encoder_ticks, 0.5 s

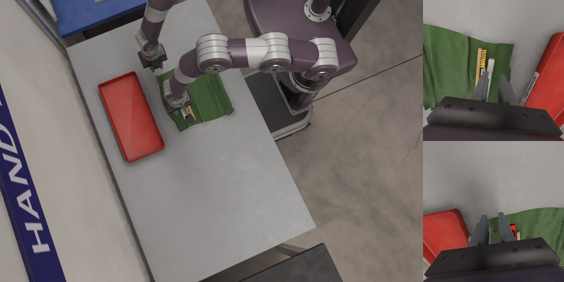R joints -6 56 21 79 -1 23 -83, 497 -147 51, 1 0 -100, -100 1 -1, 24. L joints -18 65 4 90 1 22 -73, 478 51 49, 0 -1 -100, 100 -1 0, 24. Torso joints 795. Base. Camera 524 512 1462, -7 -21 -98, -92 39 -1
1983,2683,2292,2945,2038,2314,1104,24,1842,2784,2092,3067,2061,2294,1213,24,795,0,0,2048

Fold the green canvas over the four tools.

1919,2698,2285,2923,2044,2327,1162,24,1918,2787,2092,3052,2053,2306,1144,24,795,0,0,2048
